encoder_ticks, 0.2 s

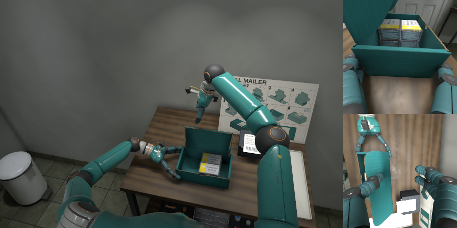R joints 116 28 -65 51 93 -87 48, 630 34 1074, 18 24 -95, 98 1 18, 60, tips 0 -39 145, 12 38 147, -12 38 146. L joints 55 46 -40 70 130 -63 1, 543 96 837, 1 -94 -34, -100 -1 -1, 126, tips 0 78 143, 12 -78 144, -12 -75 146. Torso joints 443. Base. Camera -189 -107 1791, 72 23 -65, 26 -96 -6
3371,2365,1309,2625,3111,1057,2590,60,0,-39,145,12,38,147,-12,38,146,2677,2575,1598,2848,3531,1330,2058,126,0,78,143,12,-78,144,-12,-75,146,443,0,0,2048

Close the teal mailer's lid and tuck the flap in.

3360,2382,1309,2669,3108,1062,2616,60,0,-39,145,12,38,147,-12,38,147,2677,2576,1597,2850,3530,1334,2060,123,0,67,148,12,-73,147,-12,-66,149,443,0,0,2048
